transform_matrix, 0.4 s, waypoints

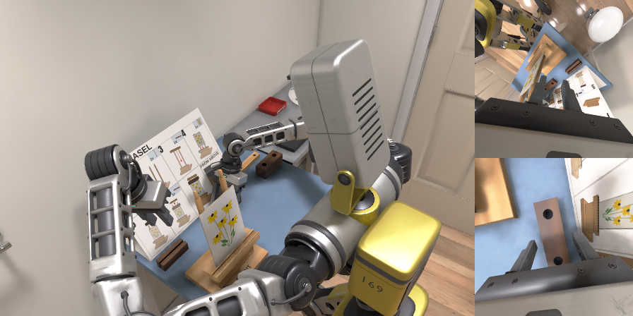R 467 -9 836, -3 34 -94, 100 10 0, 70. L 333 296 1121, -2 -31 -95, 85 49 -18, 30. Base. Camera -173 549 1722, 55 -54 -64, -73 -68 -5
right matrix: -0.092 0.995 -0.035 0.467 0.935 0.098 0.340 -0.009 0.342 -0.001 -0.940 0.836; gripper: 0.070
left matrix: -0.524 0.852 -0.018 0.333 0.812 0.493 -0.312 0.296 -0.257 -0.177 -0.950 1.121; gripper: 0.030
base: 0.000 0.000 0.000

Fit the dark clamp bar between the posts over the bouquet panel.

right matrix: -0.099 0.994 -0.036 0.466 0.935 0.105 0.340 -0.002 0.342 0.000 -0.940 0.818
left matrix: -0.525 0.851 -0.022 0.332 0.813 0.494 -0.310 0.296 -0.253 -0.181 -0.950 1.120
